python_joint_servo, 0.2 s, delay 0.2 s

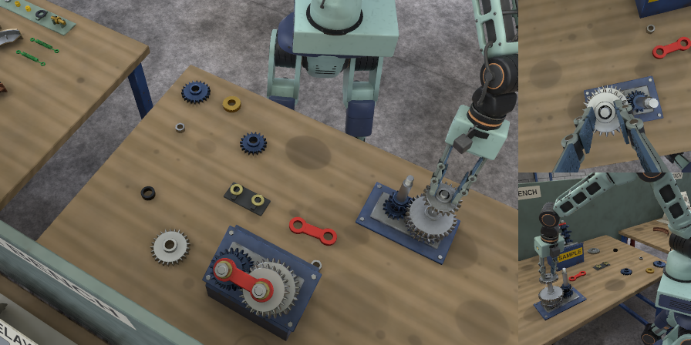R joints -53 33 -30 96 3 44 50, 551 227 191, 28 -12 -95, -40 -92 -1, 34. Torso joints 380. Base. Camera 1111 -132 1131, -52 -3 -85, -6 100 0
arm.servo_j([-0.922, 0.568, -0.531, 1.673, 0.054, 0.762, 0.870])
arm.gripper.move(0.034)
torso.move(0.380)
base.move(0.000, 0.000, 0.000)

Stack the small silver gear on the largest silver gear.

arm.servo_j([-0.897, 0.652, -0.498, 1.714, 0.081, 0.640, 0.874])
arm.gripper.move(0.022)
